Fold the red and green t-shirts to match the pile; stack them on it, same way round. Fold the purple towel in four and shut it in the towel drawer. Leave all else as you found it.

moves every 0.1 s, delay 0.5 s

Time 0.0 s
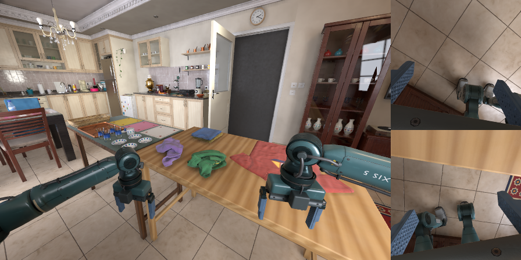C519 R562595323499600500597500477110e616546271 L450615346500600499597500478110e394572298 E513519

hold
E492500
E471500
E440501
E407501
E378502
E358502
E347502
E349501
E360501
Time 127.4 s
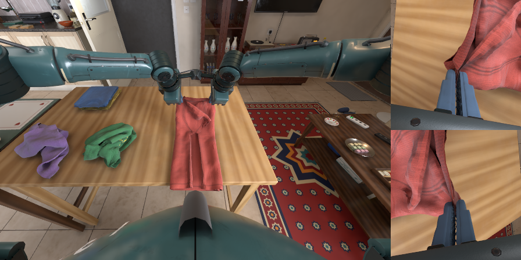C545 R518587377486584553500446584004e585523304 L486587377514583554500554416004e417526306 E500545

R500499516 L500500516 B485499500
R500500515 L499500515 B485500500
R499500514 L499500514 B486500500
R499500513 L500500513 B487500500
R500499513 L500500512 B488500500
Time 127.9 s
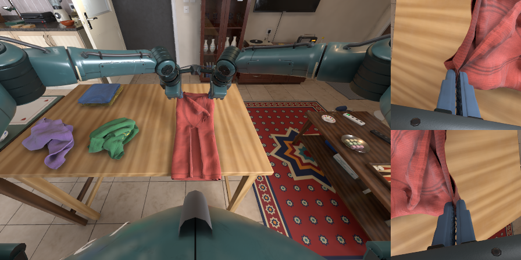C545 R518587386486584553500446584004e579526306 L486587387514583554500554416004e423529307 E500545

R500500512 L500500512 B489500500
R500500511 L499500511 B489499500
R500500510 L500500510 B490499500
R500500508 L500500508 B491500500
R500499507 L500500507 B493500500
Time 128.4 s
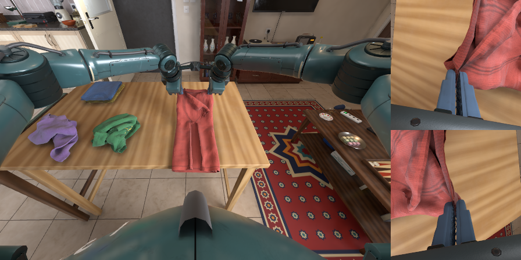C545 R518587394486583553500446584004e574529308 L486587394514583554500554416004e428532309 E500545

R499499506 L499500506 B494500500
R500500506 L500500505 B495500500
R500500504 L500500504 B496500500
R500500503 L500500503 B497500500
R500500502 L500500502
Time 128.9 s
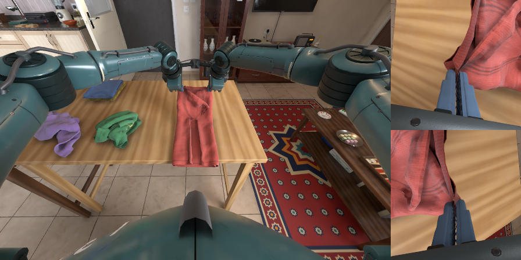C545 R518587399486583553500446584004e570532310 L485587399514583554500554416004e432534310 E500545

hold
hold
hold
hold
R500496492503500500500 L500496492503500500500
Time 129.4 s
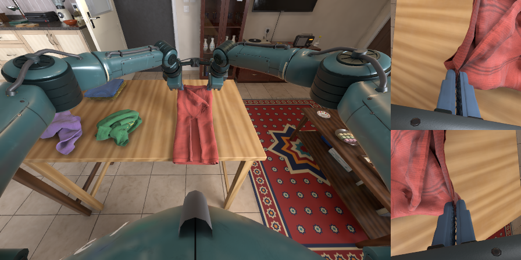C545 R518587401486583553500446584004e568533310 L485587401514583554500554416004e434535311 E500545

R500493484506500500500 L500493484506500500500
R501490480508500500500 L499490480507500500500
R500491480507500500500 L500490480507500500500
R500492481507500500500 L500491481507499500500
R500492480507500500500 L500492480507499500500
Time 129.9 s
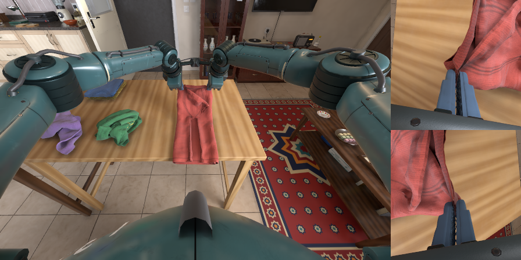C545 R518587400486583555500445583004e569532310 L486587400514582555500556417004e432534310 E500545

R500494479506500500500e515488492 L500494479506500500500
R501497479505500500500e513490493 L500497479505500500500e486492493
R500498478505500500500e513493494 L500498479505500500500e488491493
R501499478504500500500e512495494 L500498479505500500500e488496495
R500498479504500500500 L500498478504500500500e489498495
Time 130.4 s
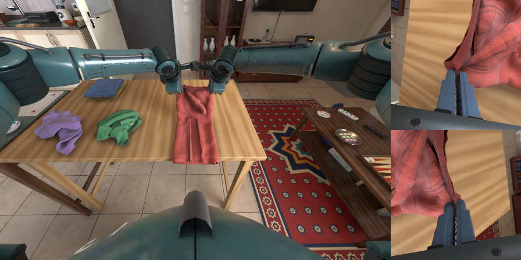C545 R518582390486574566500434575004e581524306 L485582390514574566500566425004e421528307 E500545

R500499479505500500500 L500500478504500500500
R500502478504500500500 L500501479504500500500
R501504478503500500500 L500504479503500500500
R500505479503500500500 L500506479503500500500
R500506479503500500500 L500506479503500500500
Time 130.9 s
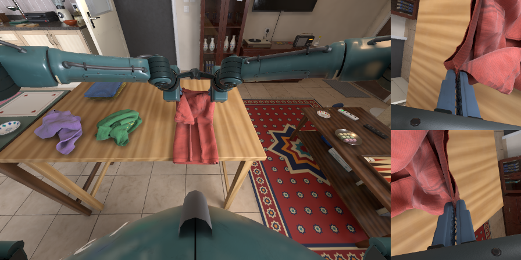C545 R518580379486568572500427569004e588521303 L485580378514568572500573431004e414525304 E500545

R500506479503500500500 L500505479503500500500
R500506478503500500500 L500505479503500500500
R500508479503500500500e503503499 L500508479503500500500e499502500
R501510480503500500500 L500511480502500501500
R501512481 L500512480502500501500
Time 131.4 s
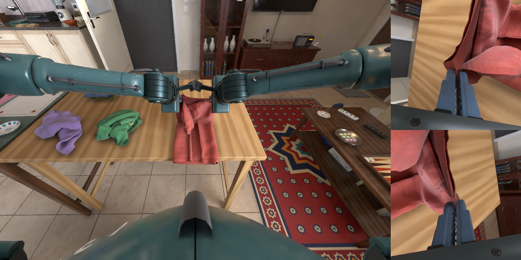C545 R518582367486563576500423564004e592522301 L485582367514563576500577436004e409526302 E500545

R500512481502500500500 L500513480502500500500
R500512481502500500500 L500512481502500500500
R500513480502500500500 L500512481502500500500
R501514482502500500500 L500513483502500500500
R500515484e497508503 L500515484
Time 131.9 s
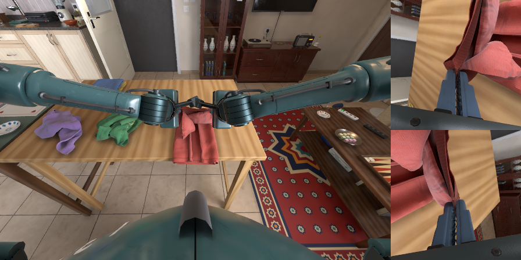C545 R518586357486559579500420560004e594524301 L485586357514560579500580440004e408528301 E500545

R500514486501500500500 L500515486501500500500
R500514486 L500515486
R500515485 L500515485501500500500
R500516486501500500500 L501516485e507509504
R500517487 L501517487501500500500e507511504
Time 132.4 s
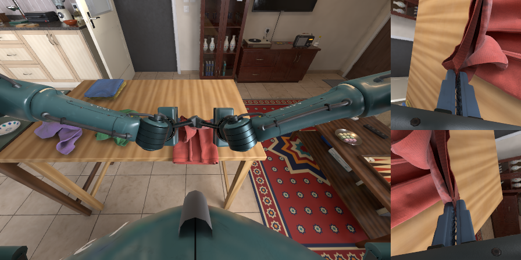C545 R518593347486556581500418557004e594529301 L485592347514557581500582443004e407533302 E500545

R500518488501500500500 L500519488
R500520487501500499500 L499521487501500500500
R500519488502500500500 L500519488
R500523489502500500500 L500522489502500500500
R500523492502500500500e492518503 L500523492e508518501
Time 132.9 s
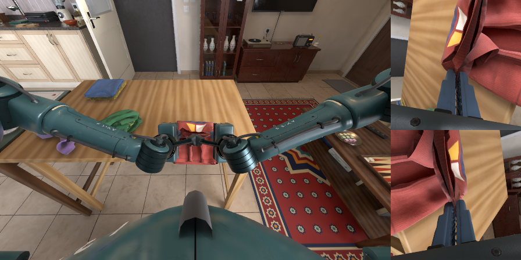C545 R518602339486555582500417556004e592537304 L486602339514555582500583444004e410541304 E500545

R500515495 L500515496501500500500e505510501
L500505498501500500500e503503501
hold
L500500500
hold
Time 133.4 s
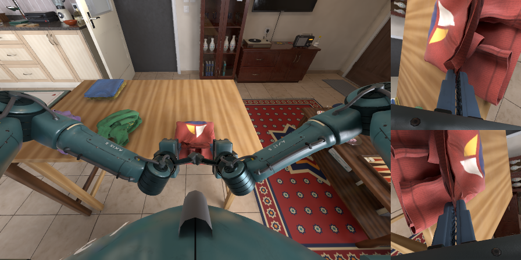C545 R518613333486553584500415553004e589546305 L485613333514553584500584446004e412550304 E500545

hold
hold
R500501499 L500501499
R500503498 L499503498
R500504496 L499504496
R500503496 L500503496500499501500
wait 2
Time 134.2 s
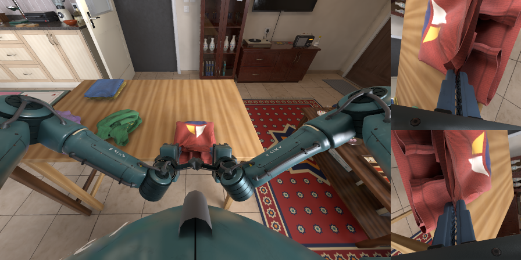C545 R518614333486553584500415553004e588547305 L486614333514552584500585447004e413551305 E500545

hold
hold
hold
hold
R500500499
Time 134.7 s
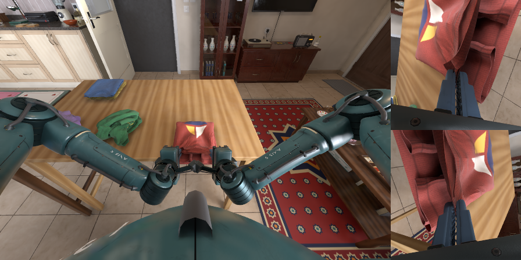C545 R518615331486553584500415553004e588549305 L485615331513553584500585447004e414552305 E500545

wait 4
R501500500500501500524 L499499500500500499524
R501499500 L499499499500501499500
R500497500 L500497499
R500496500 L500496499
R500496499 L500495499
R500496498 L500496498
R500497495 L500498495
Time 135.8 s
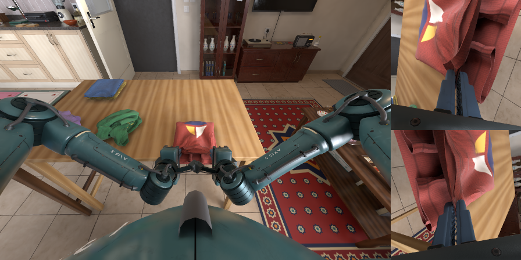C545 R518615331486553584500415553011e588549305 L485615331514552584500585447013e413552305 E500545

R500500492 L500500492
R500501489 L500502490
R500501489 L500502489
R500501490 L500501489
R500501490e496501502 L500501489
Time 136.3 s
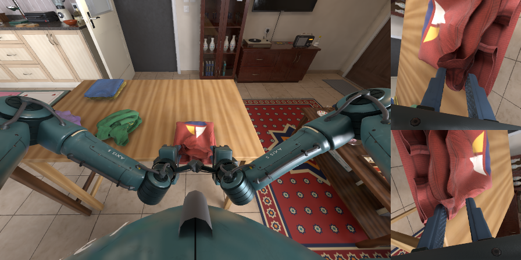C545 R518613330487553584500415553028e588548305 L485613330514552584500585447028e413551305 E500545

R501501489 L500501490
R501501490 L500501490e505503501
R501502490500499501500e503508498 L500501490500501499500e502500501
R501502490500498502500e508511495 L499502490500502499500
R502502490500497502500e510511493 L498503490500502499500
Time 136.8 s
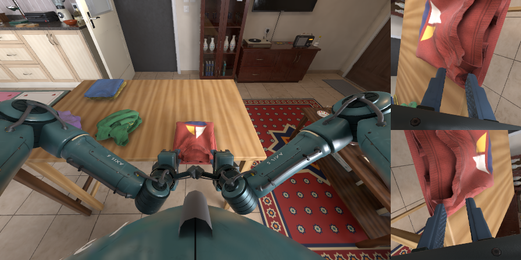C545 R518614325486553584500415553028e587550305 L485614325514552584500585447028e414554305 E500545

R502502490500497502500e510510493 L498502490500503498500
R502502490500497501500e510509494 L498502490499503498500e491505495
R502502491500497501500e509508494 L498502491500502498500e490508494
R501501495e506505496 L499501494500501499500e494506496
L500500498500501500500
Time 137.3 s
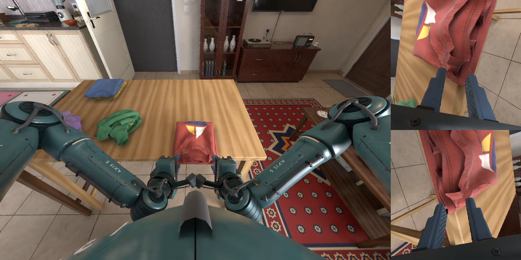C545 R518614320485552584501415553028e587553305 L485614320516552584500585447028e415555305 E500545

L500500500
R500500500
R500500500500500500540 L500501500500500500540
R499503500501500500540 L501503500501500500540e500507498
R498506500501500501540e502511496 L502506500501500500540e499512497
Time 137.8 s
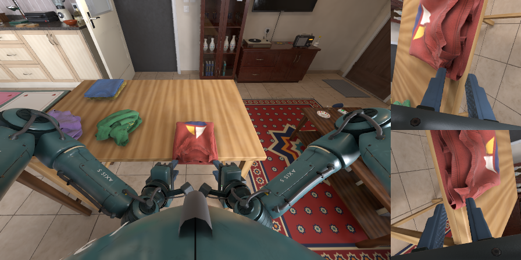C545 R519615316479552583500415553028e592557302 L484615315521552583501585447028e411558303 E500545

R498507499502499501540e504514494 L503507500502500500537e499513497
R499506500502499500540e505513494 L504507501502501500500e499513495
R498506500502499500539e503512494 L504507500502501499500e498513495
R498507500e503512494 L503507500e498513495
R497507501502499501500e502512495 L503507501503501500500e499512495
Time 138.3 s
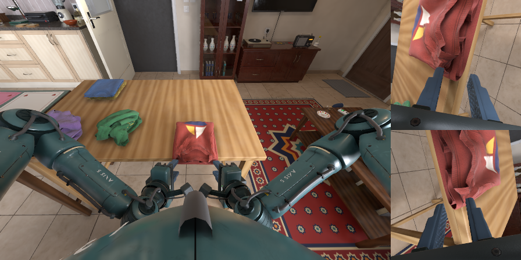C545 R519616316479551583500415552028e592559301 L484616315521551583500585447043e411560302 E500545

R496506502503499501500e501512495 L504506503504501500500e500512495
R495506503504499501500e500512495 L504506503504501499500
R495505503504499501500e500512495 L504505503503501499500
R497503506e502508495 L503504505
R499501508501500500500e505504496 L502501508501500500500
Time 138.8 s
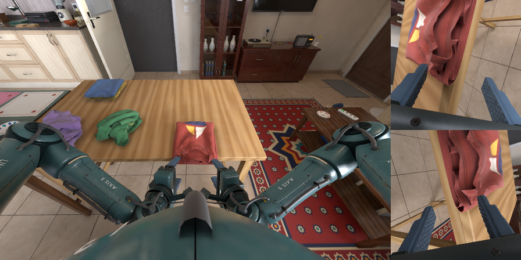C545 R518620315478549584500413550068e594566298 L486620315522549584500587450076e411567299 E500545

R500500509501500500500 L500500509502500500500
R500500508 L500500509
R500500509502500500500 L499500509501500500500
R500500509 L500499509501500500500
R500500509 L500500509
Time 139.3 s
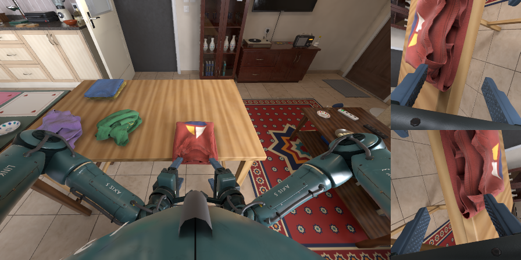C545 R516622318476544587500411545075e595571296 L488623318524544587500589455076e412569299 E500545

R500500509501500500500 L500500509501500500500
R500499508 L500500508
R500499507 L500499507
R500499507 L499499507
R500499508 L500499507
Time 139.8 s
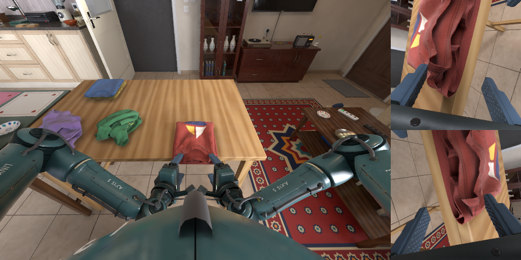C545 R516622322476542588500410543075e595570296 L488622322524542588500590457076e411568299 E500545

R500499508 L500499508
R500500507 L500499507
R500500504 L500499504
hold
hold
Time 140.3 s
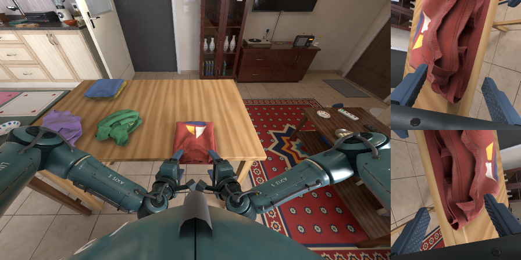C545 R516622326476541588500409542075e596569296 L488622326524541588500591458076e410567299 E500545

hold
R498499501500499500460 L502500502500500500460
R497499502500499500460 L504500503501500500460e506498504
R497499502500499500460 L503499502501500500460
R498500501500500500460 L501500501500500500460
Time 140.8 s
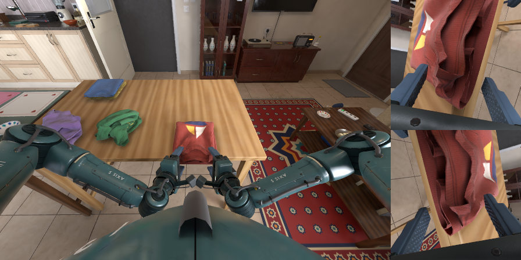C545 R516622329476541588500409542075e596568296 L488622329524541588500591458076e410566299 E500545

R499500501500500500460 L500500500500500500460
R500500500500500500460 L500500500500500500490
R501500500500500500490 L500500500500500500490
R501500500500500500490e499497502 L500500500500500500490
R500500500500500500490 L500500500500500500490
R499500500500500500490 L500500500500500500490
